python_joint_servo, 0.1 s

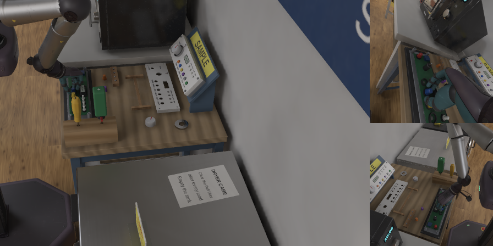R joints 28 76 18 135 -25 -52 -54, 330 85 47, 12 -1 -99, 69 72 7, 22, tips 15 28 125, 24 65 126, 7 65 126, -10 41 62, -22 40 56. Torso joints 883. Base. Camera 297 -1507 1209, 24 72 -65, 96 -27 5
arm.servo_j([0.482, 1.320, 0.318, 2.354, -0.442, -0.899, -0.940])
arm.gripper.move(0.022)
arm.move_thumb(0.015, 0.028, 0.125)
arm.move_index(0.024, 0.065, 0.126)
arm.move_middle(0.007, 0.065, 0.126)
arm.move_ring(-0.010, 0.041, 0.062)
arm.move_little(-0.022, 0.040, 0.056)
torso.move(0.883)
base.move(0.000, 0.000, 0.000)

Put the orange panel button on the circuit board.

arm.servo_j([0.482, 1.321, 0.317, 2.352, -0.443, -0.899, -0.940])
arm.gripper.move(0.023)
arm.move_thumb(0.015, 0.028, 0.124)
arm.move_index(0.023, 0.066, 0.125)
arm.move_middle(0.007, 0.065, 0.125)
arm.move_ring(-0.010, 0.041, 0.064)
arm.move_little(-0.021, 0.040, 0.057)
